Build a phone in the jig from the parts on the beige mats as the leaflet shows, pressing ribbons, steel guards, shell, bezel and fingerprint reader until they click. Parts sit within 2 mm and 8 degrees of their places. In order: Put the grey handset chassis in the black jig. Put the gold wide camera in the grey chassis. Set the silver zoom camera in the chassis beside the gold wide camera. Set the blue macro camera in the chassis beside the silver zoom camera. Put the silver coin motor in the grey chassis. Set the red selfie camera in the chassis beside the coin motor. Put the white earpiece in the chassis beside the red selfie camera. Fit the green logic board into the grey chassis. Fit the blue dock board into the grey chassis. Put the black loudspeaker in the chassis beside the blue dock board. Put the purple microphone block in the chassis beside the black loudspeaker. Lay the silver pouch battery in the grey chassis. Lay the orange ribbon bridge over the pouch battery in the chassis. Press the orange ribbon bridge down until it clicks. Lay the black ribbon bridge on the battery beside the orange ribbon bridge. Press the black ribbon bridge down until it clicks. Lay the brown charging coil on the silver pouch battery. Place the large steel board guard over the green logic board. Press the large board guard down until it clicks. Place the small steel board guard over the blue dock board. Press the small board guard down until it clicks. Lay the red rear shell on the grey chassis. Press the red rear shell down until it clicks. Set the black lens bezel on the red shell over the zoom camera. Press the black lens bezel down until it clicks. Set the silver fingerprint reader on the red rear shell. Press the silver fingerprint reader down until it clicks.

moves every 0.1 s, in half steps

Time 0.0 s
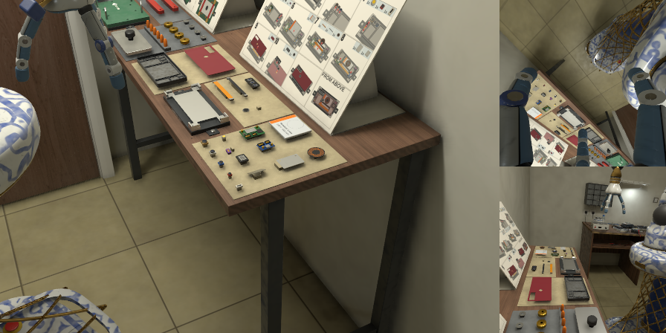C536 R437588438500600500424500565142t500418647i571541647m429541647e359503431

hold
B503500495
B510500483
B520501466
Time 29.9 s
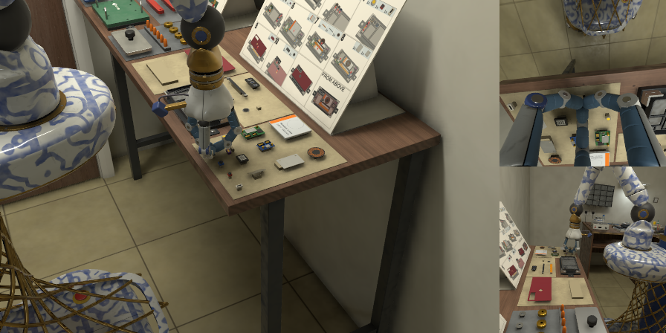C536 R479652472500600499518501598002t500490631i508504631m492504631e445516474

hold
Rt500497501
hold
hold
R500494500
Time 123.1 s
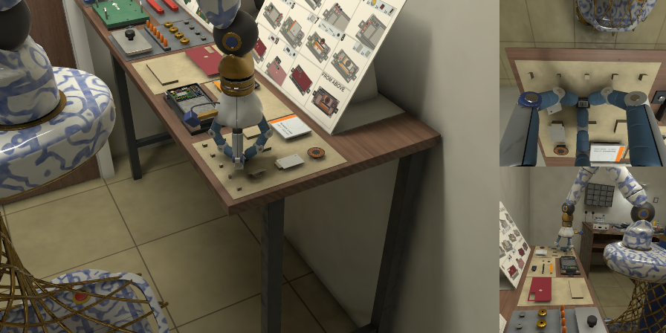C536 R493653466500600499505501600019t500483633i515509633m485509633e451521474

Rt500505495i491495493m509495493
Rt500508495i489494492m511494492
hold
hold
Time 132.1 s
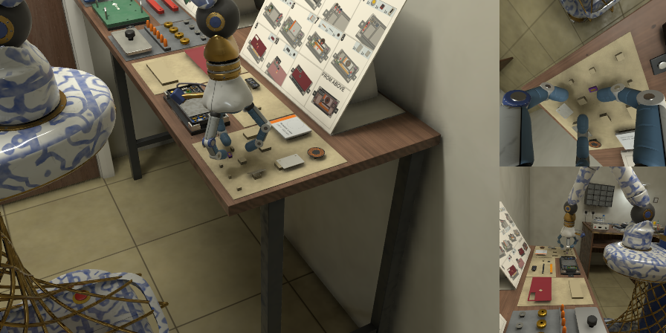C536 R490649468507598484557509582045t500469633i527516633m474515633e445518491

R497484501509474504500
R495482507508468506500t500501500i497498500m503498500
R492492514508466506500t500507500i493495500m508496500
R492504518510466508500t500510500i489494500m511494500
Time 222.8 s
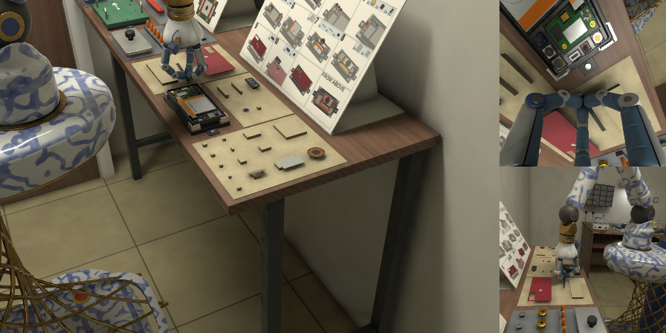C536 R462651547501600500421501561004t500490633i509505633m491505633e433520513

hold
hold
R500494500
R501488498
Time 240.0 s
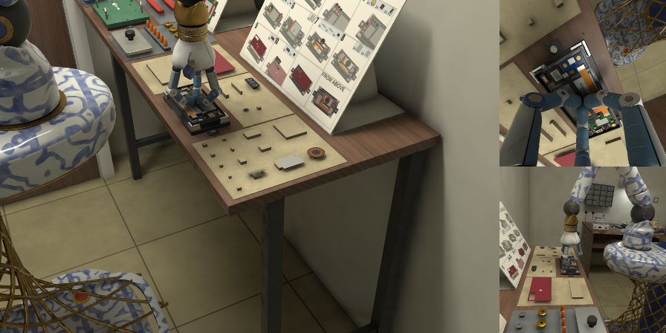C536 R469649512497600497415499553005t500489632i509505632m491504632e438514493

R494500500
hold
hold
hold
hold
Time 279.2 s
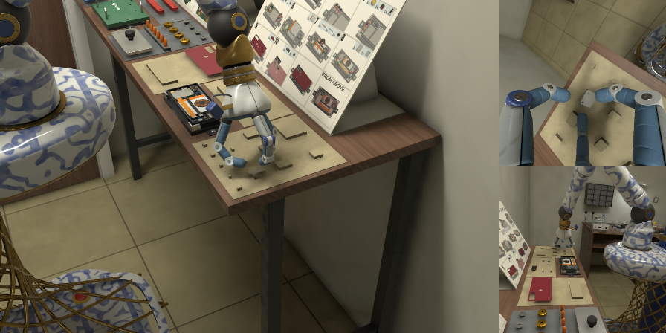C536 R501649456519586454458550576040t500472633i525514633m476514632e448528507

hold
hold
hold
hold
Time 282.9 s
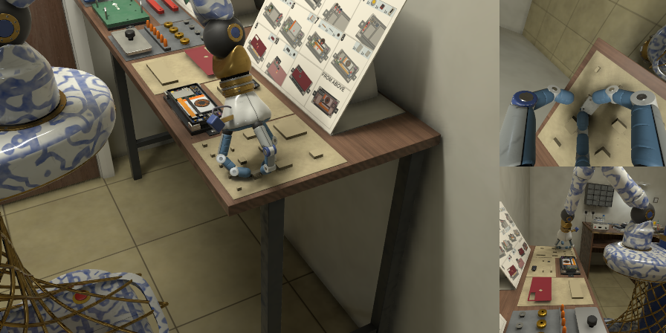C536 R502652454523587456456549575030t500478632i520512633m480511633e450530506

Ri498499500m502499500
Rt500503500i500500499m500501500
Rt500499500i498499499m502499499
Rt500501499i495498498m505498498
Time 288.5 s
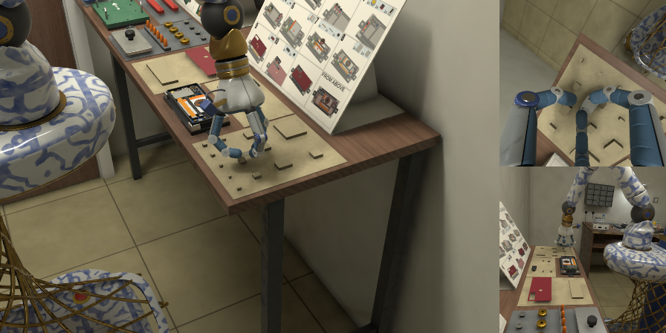C536 R496647462516594469455535582024t500481631i519509632m481509633e445519491

R449496570518502510500
R445498579518502510500i494499498e472480495
R441500584519504510500e475482498
R442502582519504510500
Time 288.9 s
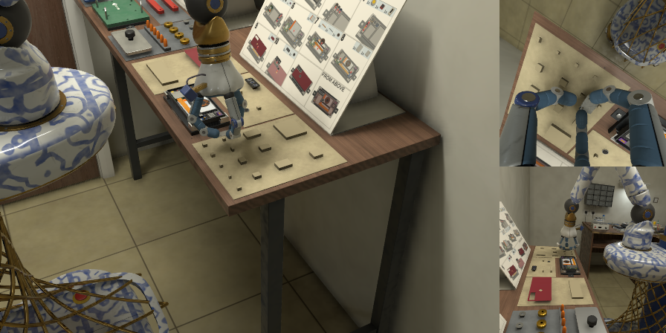C536 R485646479509598481454521586024t500481631i519509633m481509633e439514490

R447502575520502509500t500501500
R454502563520502509500
R464502550518502510500
R474506535516502509500m506499498
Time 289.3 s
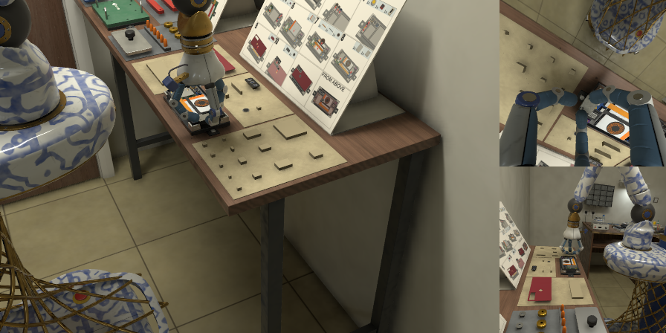C536 R475647492504600493455508589023t500482631i519509633m481509633e436512487

R484508522513502505500
R493506510509502504500
R498502504t500499501i497501500m503501499
hold
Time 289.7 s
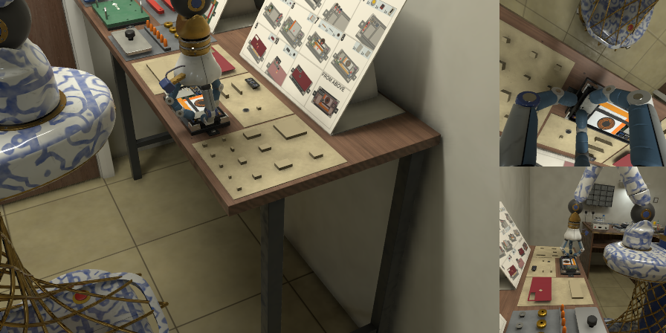C536 R473648495501600499456501590023t500482632i519509633m481509633e438512484

Rm504501499
Ri496500499
Ri495500498m505500498
hold
Ri494500497
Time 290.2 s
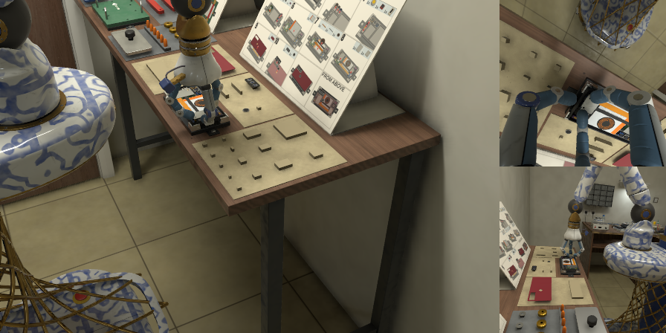C536 R473648495501600500456501590025t500481632i519510634m481510634e438512484

Rm506499497
R498504499i493499497
R498508499500502500500m507499497
R500508500500504500500
R499504502500504500500i492499496m508499496
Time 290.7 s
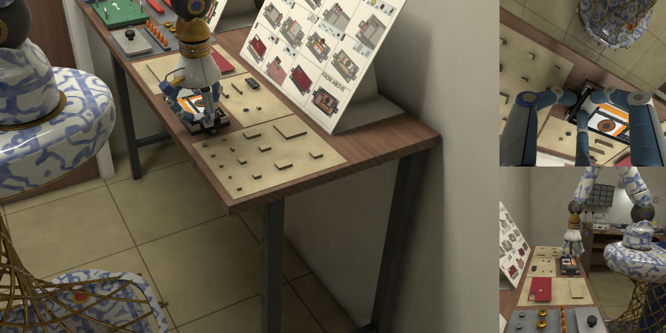C536 R473649495500600500457501590024t500481632i519510634m482510634e439513485

hold
R500502500i491499496
Rm509498495
hold
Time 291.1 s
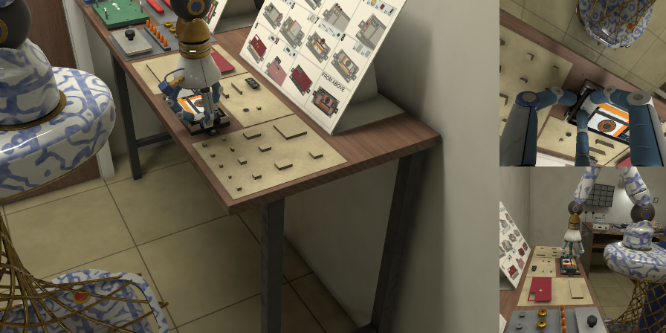C536 R473649496500600500458501591024t500481632i518510633m481510634e439513485

R500500500i490498495m510498495
R500498500
hold
Ri489498495m511498494
R500502500
Ri489498494m512498494
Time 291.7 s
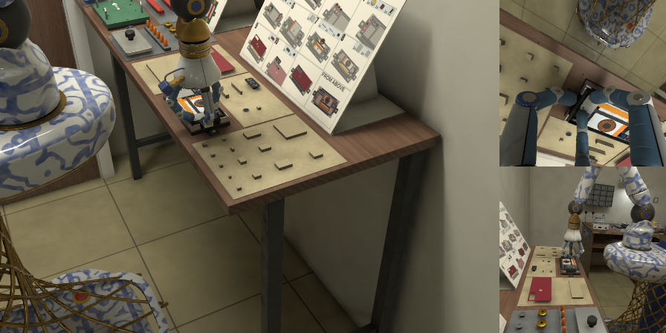C536 R473649496501600500458501591024t500481632i518510633m481510633e439513485

Ri488498494
hold
Rm513499493
Rt500496500i490500494m510500493
Rt500491500i496504495m505504494
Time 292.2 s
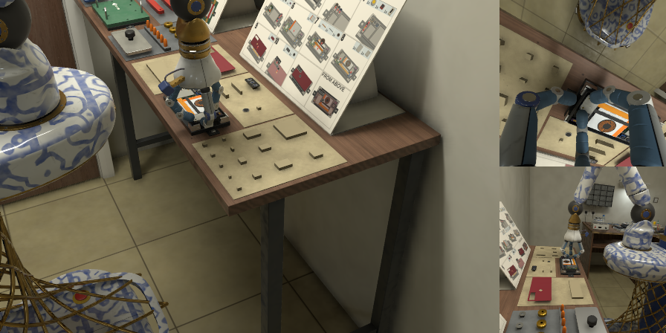C536 R473649496500600500458501591025t500481632i518510633m481510633e439513485

Rt500491500i498505495m503505494
Rt500494500i499505495m502505495
Ri499503497m501503497
Ri500503499m500502499
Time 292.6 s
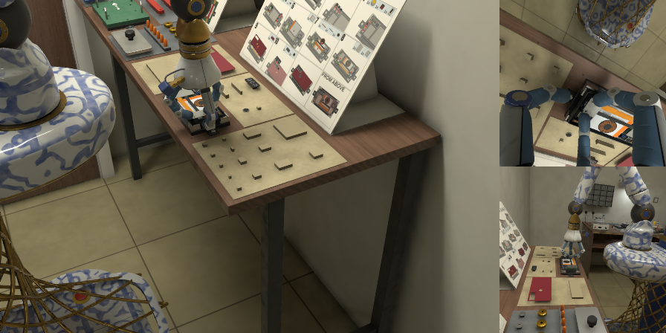C536 R473649496501600500458501591035t500472632i520514629m481514628e439513485

Ri501502501m499502501
Ri502502502m498502502
Ri503502502m497502502
Ri504502503m496502503
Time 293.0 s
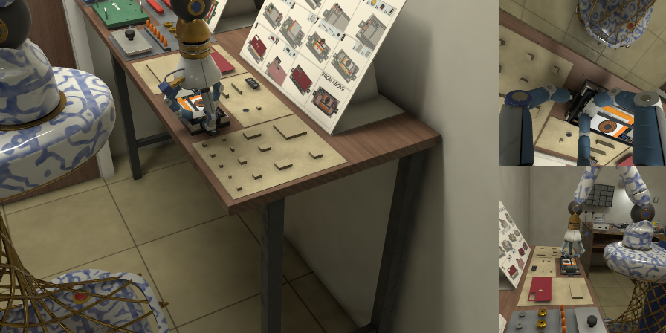C536 R473649496501600500458501591037t500471632i521515630m480515630e439513485

Ri504500503m496500503
Ri503499502m497499502
Ri502498501m498498501
hold
R501498498
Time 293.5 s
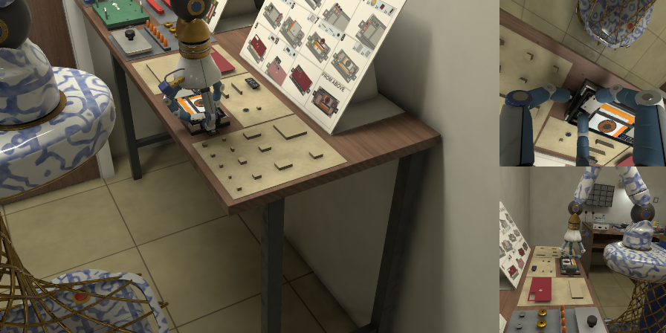C536 R473649496501600500458501591041t500471632i525514632m475514632e439513485

R501496498
R500494500
R500494500
R498496499
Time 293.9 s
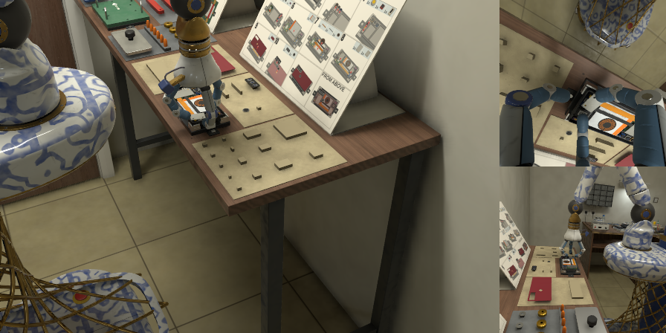C536 R473648496501600500458501591041t500471632i525514632m475514632e438513485

hold
hold
hold
R501498507499494497500
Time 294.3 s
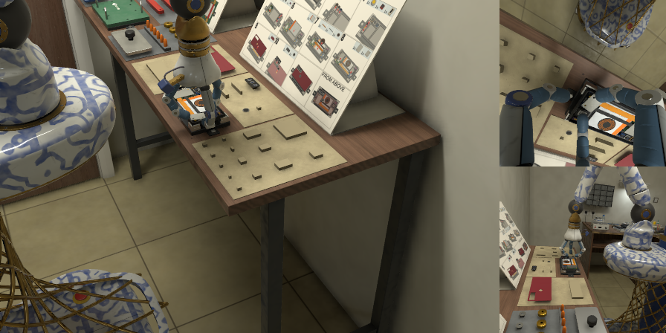C536 R473648495501600500457501591041t500471632i525514632m475514632e438512485

R503496514500488496500
R505498524500482494500
R507500529499478491500
R507500529499476491500
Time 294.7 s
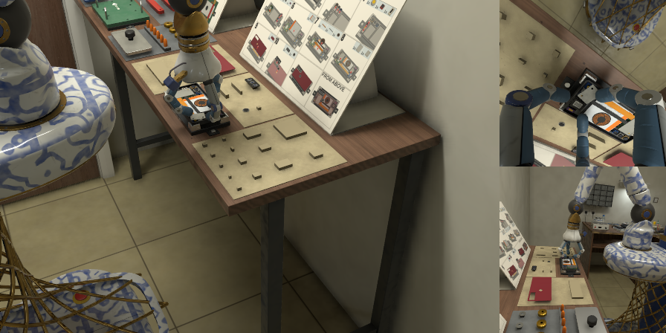C536 R474648501506600500445504584041t500471632i525514632m475514632e437512487

R505500524501476492500
R504502517501480492500
R502502512500484494500
hold
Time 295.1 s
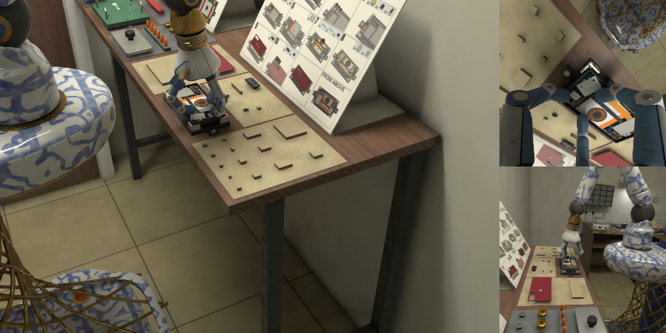C536 R475648504511599501435506576041t500471632i525514632m475514632e437512489

R500500500501496498500
hold
hold
hold
R500502500
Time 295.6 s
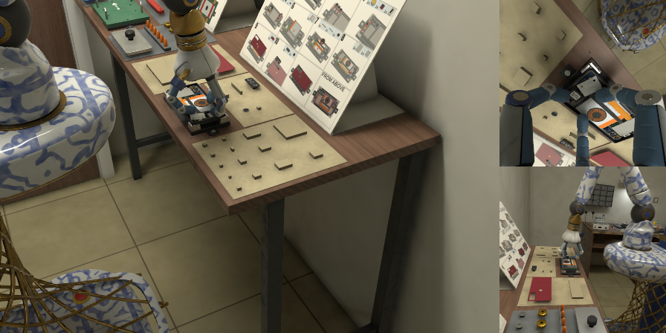C536 R475648504511599501434506575041t500471632i525514632m475514632e437512489

R500504500
hold
R499502497
hold
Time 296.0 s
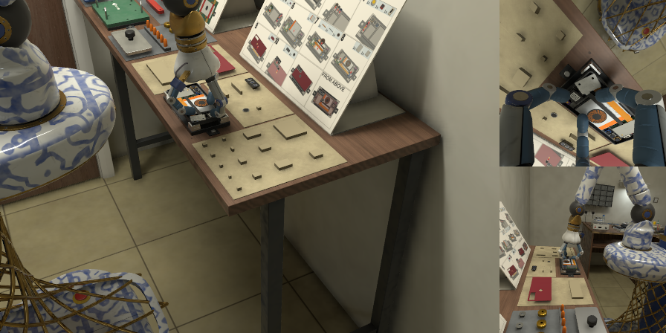C536 R475649504511599501434506575041t500471632i525514632m475514632e437513489

hold
R499500497
R500500496
R500500496
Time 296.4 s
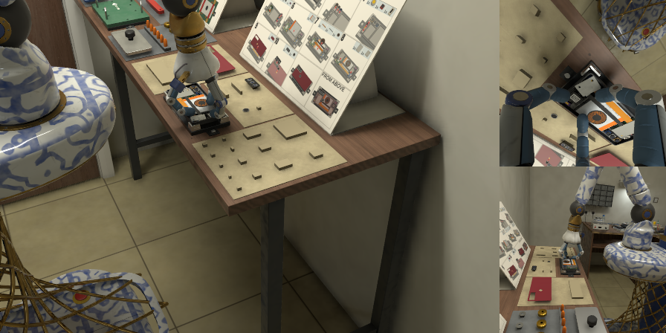C536 R475649503511599501434506575041t500471632i525514632m475514632e437513489

R500500496
hold
R501500498
hold
hold
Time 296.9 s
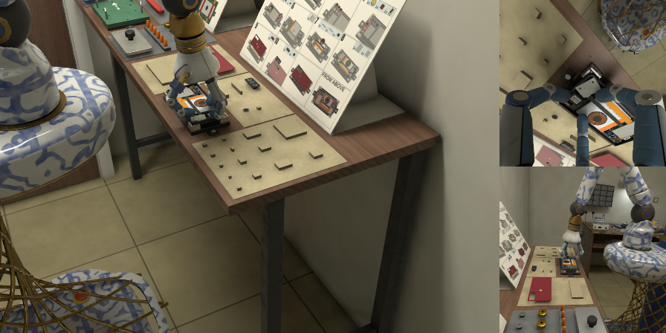C536 R475649503511599501434506575041t500471632i525514632m475514632e437513488

hold
Ri500501500
R499498502i500501501
R499496502
R498492499t500503500i498499500m502499500
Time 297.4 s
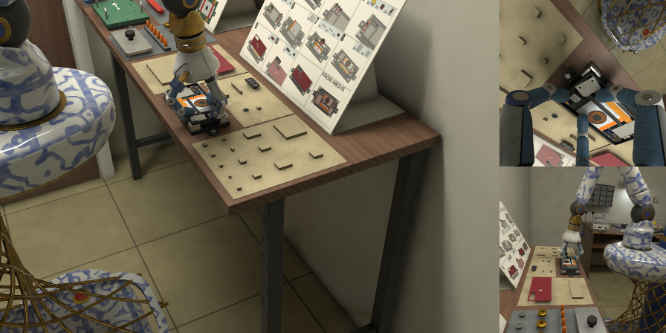C536 R475649503511599501434506575041t500471632i525515633m475514632e437512488

R497492497501498503500t500509500i493495499m507496500
R494496493500496504500t500512500i489493499m510494500
R495498491498498506500t500510500i490494500m510494500
R495500491498498506500t500508500i491495500m509495500
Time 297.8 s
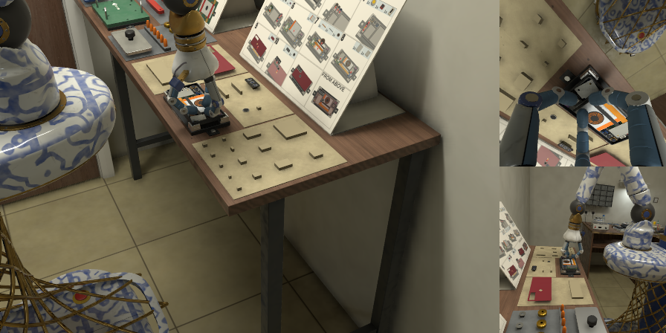C536 R474648501508600501433505574018t500484633i515509633m485508633e437512487

R495500491500496506500t500506500i496497500m504498500
R494500489500496506500t500502500i496498500m504498500
R493500491498498506500t500498499i499499499m501499499
R493500491498498506500t500501499i495497498m505497498
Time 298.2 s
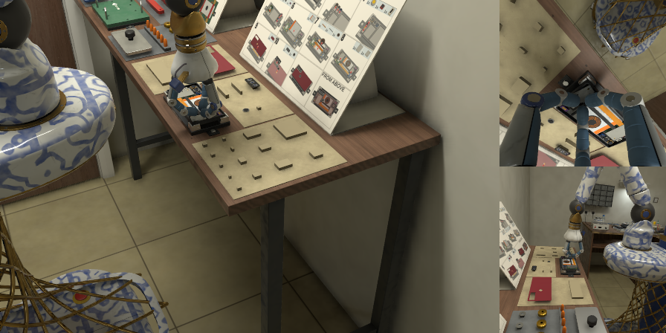C536 R472648499504600500431503572010t500486632i511506632m489506632e437512485

R493500491500496506500t500502500i499500500m501499500
R495500491500496506500t500501500i498499499m502499499
Rt500502499i498499499m503499499
R498502499t500500501i501501501m499501501
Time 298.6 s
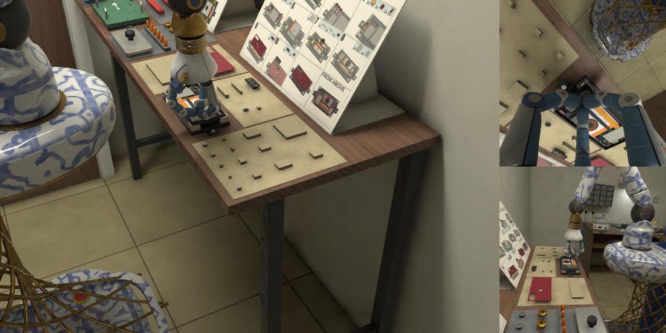C536 R471648498501600500429501571004t500489632i508505631m492505631e438512483

R498504499i502501501
R501504498t500500501
R500504500
R500504500
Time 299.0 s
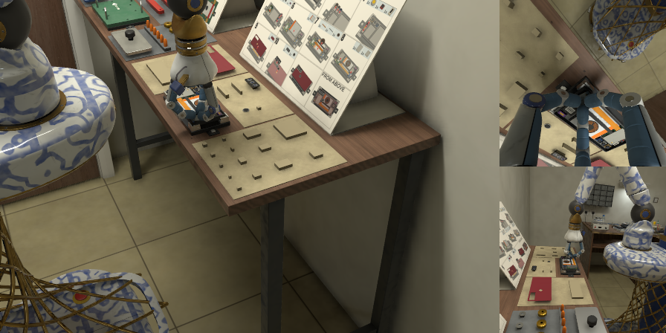C536 R471649498500600500429500571007t500489633i510506632m490506633e439513483

R500504500
hold
R500502500
hold
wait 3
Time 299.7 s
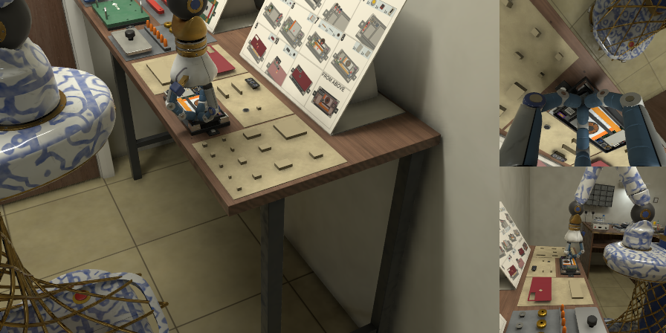C536 R471649498501600500429501571007t500489632i510506632m490506633e439513483

R500502500500494500500t500499501
R501502503500488500500i500500501
R501502503500486500500
R501502503500486500500
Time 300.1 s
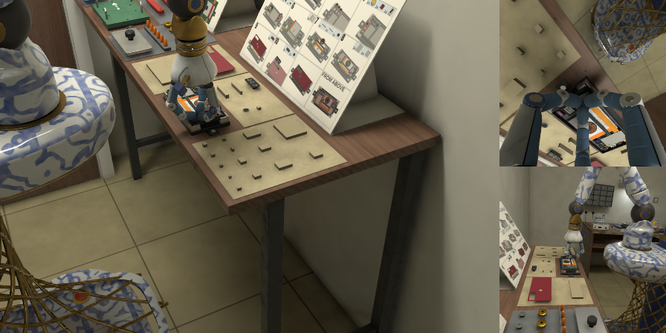C536 R471649498501600500425501566007t500489632i510506632m490506632e440513483

R501502503500486500500
R501502503500486500500
R499502502500486500500
R499502502500486500500
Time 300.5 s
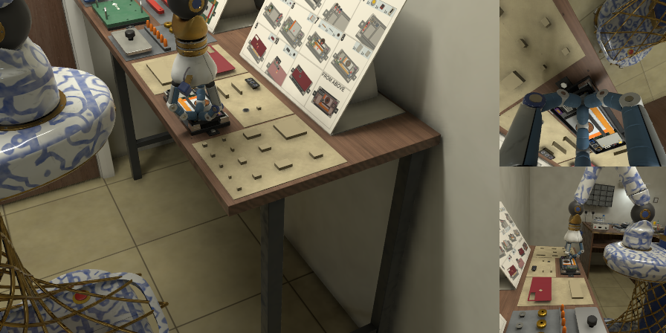C536 R471649499501600500419501558006t500489633i510506632m490506632e440513483

R500502500500490500500
Ri501500501
hold
hold
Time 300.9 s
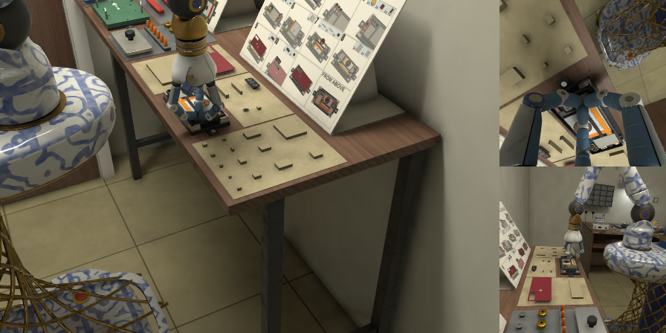C536 R471649499501600500416501555006t500489633i510505632m490506632e440513482

R500498500
R500494500t500502500i498499500m502499500
Rt500505500i496498500m504498500
Rt500505500i495498500
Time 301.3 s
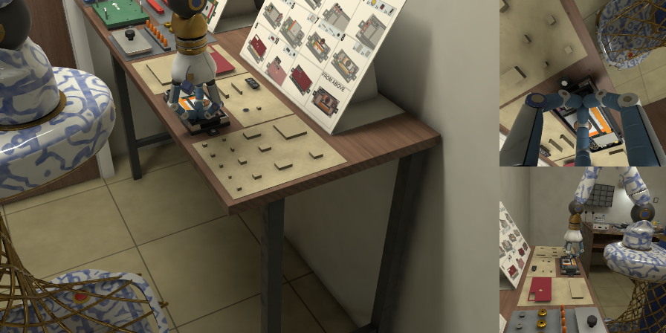C536 R471649499501600500416501555001t500492633i508504633m492505633e439513482

Rt500505500i495498500m504497500
Rt500502498i498499498m502499498
Rt500504497i494496495m506497496
Rt500507495i491495493m509495494
R503504499m509495494
R502508501t500503498i496497497m503498498
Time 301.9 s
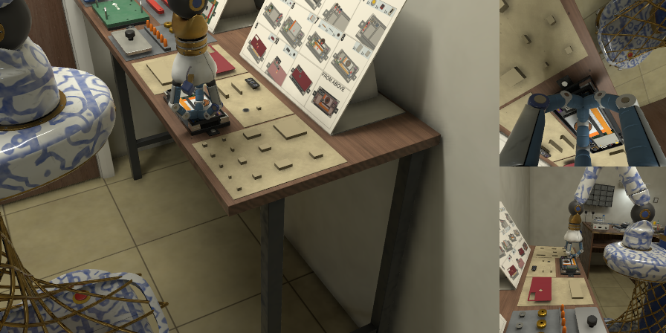C536 R471649499501600500416501555000t500493633i506505633m494504633e440513482

R500510500t500503498m503498498
R500512500t500504498i495496497m504497497
R500516500t500506496i492495494m507496495
R500518500t500507496i492494494m508495495
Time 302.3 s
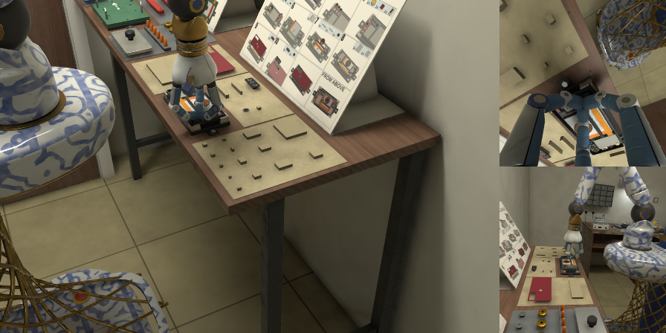C536 R472650499501600500416501555000t500493632i506505632m494504632e441513482

R500518500
hold
hold
R500506500
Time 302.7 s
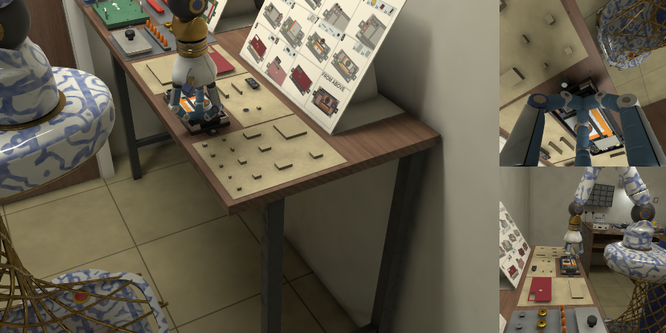C536 R471650499501600500416501555000t500494632i506505632m494503631e441514482

R500496500
R500488500
R500482500
hold
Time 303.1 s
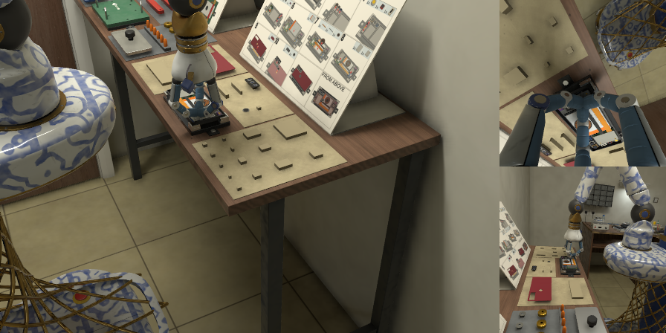C536 R471647499501600500416501555000t500493633i506504633m494503632e439512481

hold
R500498500
hold
hold
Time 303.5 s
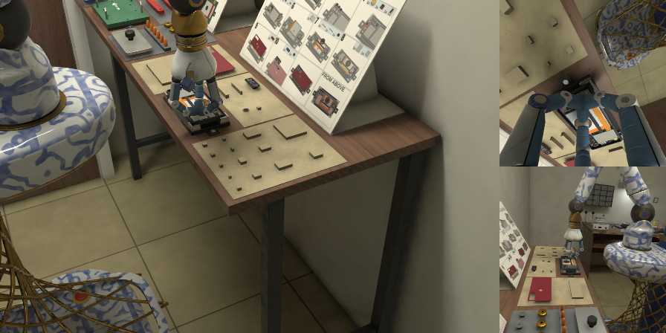C536 R471647499501600500416501555000t500493633i506504633m494503632e438512481

R500496500500504500500
R499492502500508500500t500505497i494496496m505497496
R500490506500510500500t500502498i497497498m503499498
R500488515500512500500t500502499m502499499
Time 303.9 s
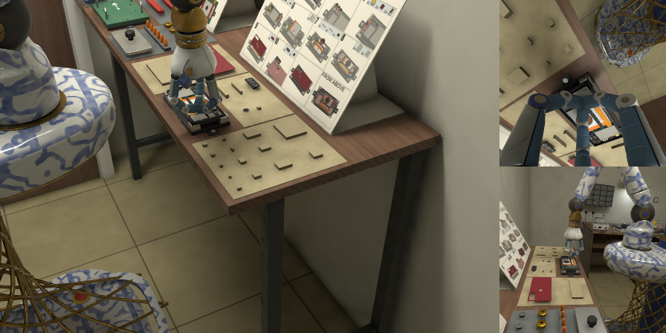C536 R471646500501600500420501559000t500493633i506504633m494504633e437511481

R501488524500514500500t500490506i508504506m492505506
R498490530500516500500t500467513i532518514m469518514
R499494534500516500500t500451513i545526512m454527513
R500496537500514500500t500455506i541524507m459524507
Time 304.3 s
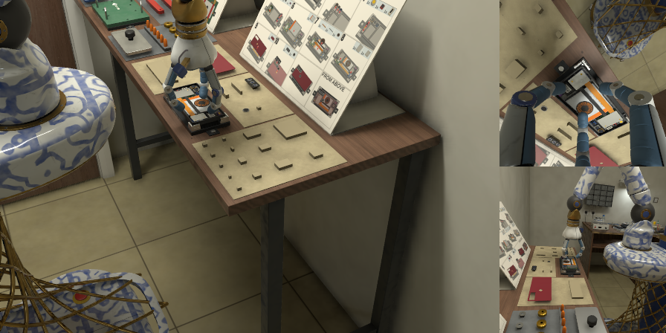C536 R471644506501600499427501568076t500454647i540523647m460523648e435511485

R499498539500514500500
R499498539502514501500m490505499
R499498539502514501500t500496500
R499500539500514500500
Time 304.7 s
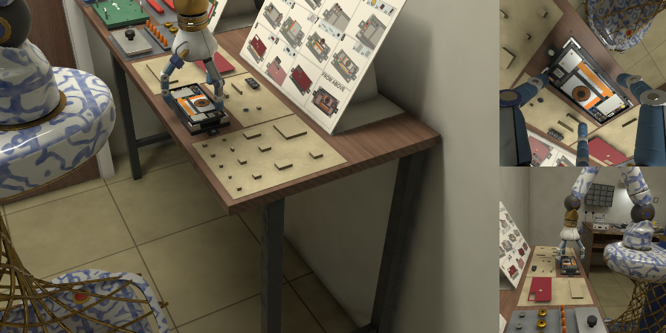C536 R471643514500600500434501575113t500435647i556532647m444532647e435512489

R499500539500514500500
R499498539500514500500
R497498538500514500500
R498500540500514500500
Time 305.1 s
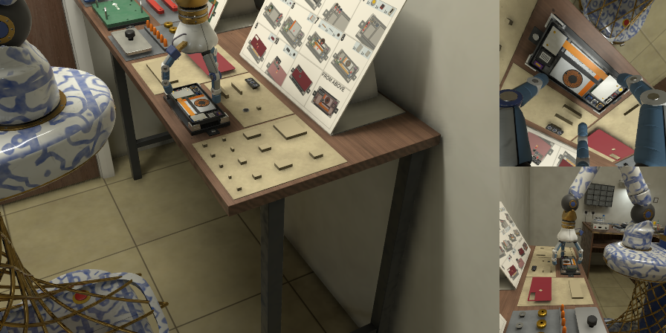C536 R471643522501600499442501582114t500435647i556532647m444532647e435513494

R499500539502514501500
R499500539502514501500
R499500539500514500500e495506528
R499500539501514498500e492508529
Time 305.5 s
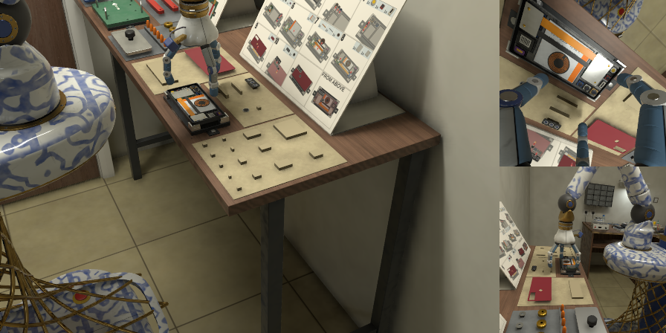C536 R471643531500600499451501587114t500435647i556532647m444532647e435514499

R499500539501514498500
R499498539500514500500
R498500540500514500500
R499500539502514501500
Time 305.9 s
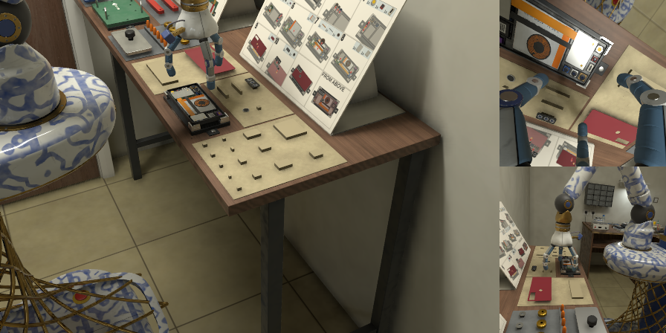C536 R470643539501600499461501592114t500435647i556533647m444532647e434516505

R500500537502514501500
R499500539500514500500
R498500540500514500500
R498500540500514500500
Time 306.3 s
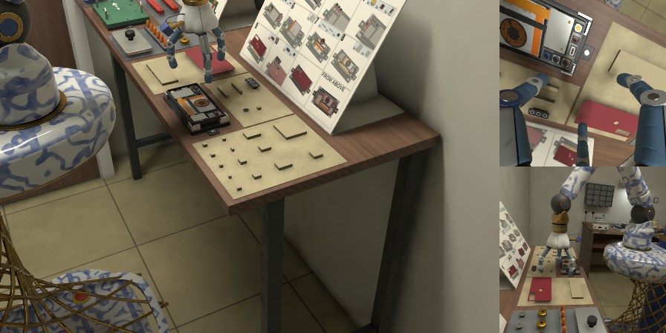C536 R470643547500600499470501596114t500435647i556533647m444532647e434518509

R499498539500514500500
R499500539503514499500
R499500539503514499500
R500500537500514500500
